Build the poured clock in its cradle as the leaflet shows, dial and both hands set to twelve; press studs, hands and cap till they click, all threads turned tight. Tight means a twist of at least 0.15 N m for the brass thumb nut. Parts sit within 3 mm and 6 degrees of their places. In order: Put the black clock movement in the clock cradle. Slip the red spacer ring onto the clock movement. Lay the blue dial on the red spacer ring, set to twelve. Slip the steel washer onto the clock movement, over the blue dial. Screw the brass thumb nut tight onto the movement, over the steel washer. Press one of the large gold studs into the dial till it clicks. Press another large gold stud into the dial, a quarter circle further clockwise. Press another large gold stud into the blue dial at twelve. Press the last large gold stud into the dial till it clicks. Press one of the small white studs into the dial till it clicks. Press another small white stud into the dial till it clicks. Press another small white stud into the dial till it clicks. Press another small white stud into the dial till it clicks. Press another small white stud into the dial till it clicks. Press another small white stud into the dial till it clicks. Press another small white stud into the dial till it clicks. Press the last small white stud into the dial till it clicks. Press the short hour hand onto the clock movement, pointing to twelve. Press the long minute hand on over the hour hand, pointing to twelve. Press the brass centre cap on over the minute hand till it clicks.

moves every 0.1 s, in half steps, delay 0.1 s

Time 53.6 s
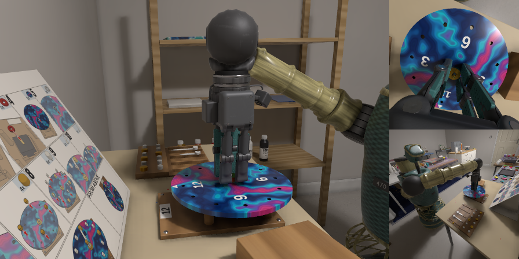C514 R516551375500600500517500401021e537499493

R500506500500606500500e524462496
R500506500500608500500
R500506500500610500500e529460491
R500506500500610502500
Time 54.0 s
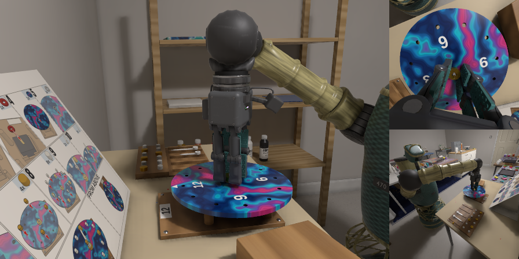C514 R516551375500600500446500416021e542491492

R500506500502610501500e532458486
R500504500502608501500
R500504500500608500500e535458484
R500504500500610502500
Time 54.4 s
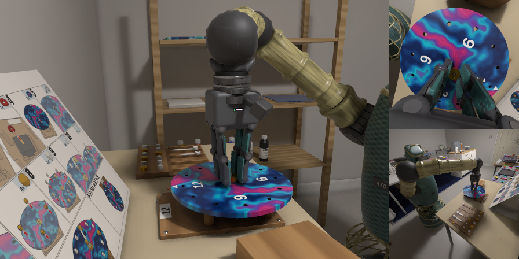C514 R516551375500600500402500482020e549482489

R500504500500610502500e542458478
R500504500500608502500
R498504500500608500500
R500504500500608502500e548458468
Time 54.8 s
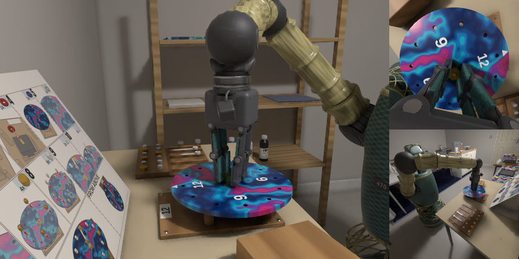C514 R516551375500600500419500559020e558473485

R500504500502608501500
R500504500502608501500
R500504500502608501500e558464458
R500504500500608502500
